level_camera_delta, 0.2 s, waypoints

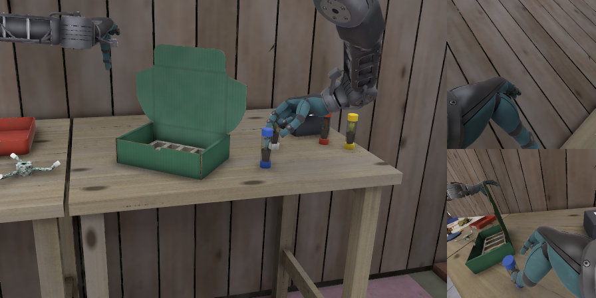R 143 363 1160, -66 64 -38, -50 0 86, 28, tips 15 17 124, 15 76 125, 6 44 74, -10 40 66. L -308 206 1375, 6 71 70, -6 70 -71, 96, tips 15 12 123, 21 -106 124, 4 -106 125, -13 -107 122. Base. Camera 458, 1 34 94, 100 -3 0

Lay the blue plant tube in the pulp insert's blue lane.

R492509492500500500501t500499500i500501500m500500500r500500500 Li500500500m500500500 B500500500
